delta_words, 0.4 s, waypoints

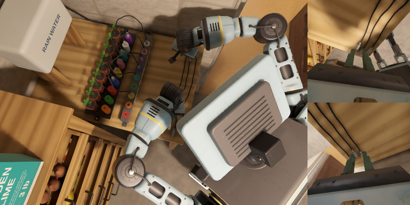R 108 954 504, 10 98 18, -86 0 50, 24. L 25 940 184, -2 97 -25, 100 1 -5, 24. Base. Camera 1030, -5 96 26, 100 5 0

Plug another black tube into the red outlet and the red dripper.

R right 17 down 30 away 43 tipaway 17 ccw 16 tipright 8 L right 1 down 44 near 25 tipnear 16 cw 12 tipleft 2
